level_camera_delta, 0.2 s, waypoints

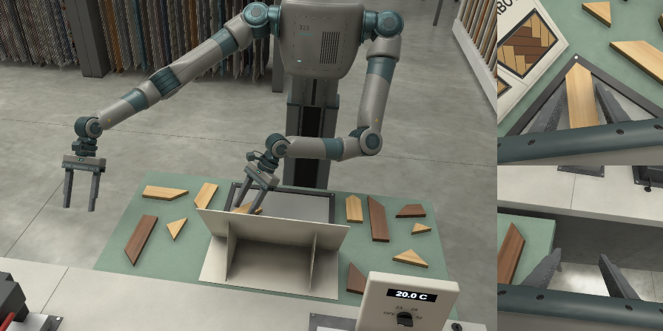R -550 997 1078, -12 79 -60, -98 0 20, 76. L -15 1077 1149, -45 83 -32, -58 0 81, 62. Base. Camera 1953, 0 61 79, 100 0 0

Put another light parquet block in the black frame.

R500500500 L505486498500499501499 B500500500
